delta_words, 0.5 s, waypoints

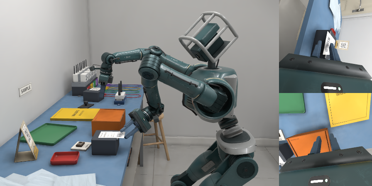R -215 420 1676, -20 98 1, 7 1 100, 30. L -70 511 1313, -71 43 -55, -52 -85 1, 27. Base. Camera 590, 0 24 97, 100 1 0

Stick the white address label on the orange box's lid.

L right 0 tipaway 0 close 27 B500500500
